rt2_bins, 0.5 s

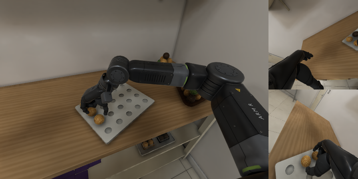R 470 44 79, 0 0 -100, 30 95 0, 40, tips 15 9 124, 15 84 125, 6 44 74, -10 40 66, -21 39 59. L 318 283 242, 0 0 -100, -88 -48 0, 96, tips 15 12 123, 21 -106 124, 4 -106 125, -13 -107 122, -28 -104 102. Base. Head -15 33. Camera 139 -21 453, 74 -21 -63, -25 -97 3

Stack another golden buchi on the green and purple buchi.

0 127 127 107 128 128 128 168 128 132 128 128 124 128 128 128 128 128 128 128 128 128 128 128 128 128 128 128 128 0 128 128 128 128 128 128 128 128 128 128 128 128 128 128 128 128 128 128 128 128
